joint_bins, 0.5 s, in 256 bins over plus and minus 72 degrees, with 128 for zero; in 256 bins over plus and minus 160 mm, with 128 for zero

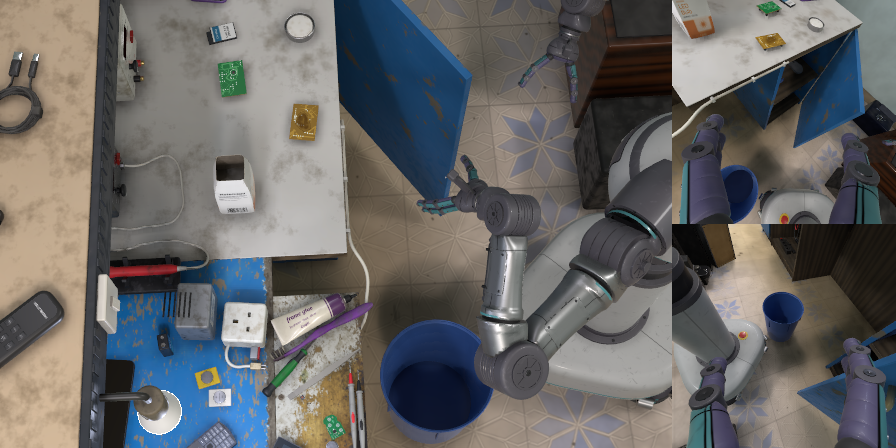R joints 114 32 32 97 5 -47 -41, 310 -73 722, -26 74 -62, 88 45 17, 83, tips 0 -50 96, 8 49 97, -8 49 97. L joints 151 96 67 142 85 80 -37, 288 266 903, 75 -10 -65, 0 -99 16, 83, tips 0 50 96, 8 -49 97, -8 -49 97. Torso joints 128. Camera -49 838 2367, 27 -26 -93, -74 -67 -2

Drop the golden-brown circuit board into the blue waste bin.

128 128 128 128 128 128 128 255 128 128 128 128 128 128 128 128 128 118 101 118 105 126 117 121 232 128 123 128 128 133 128 128 133 128 128
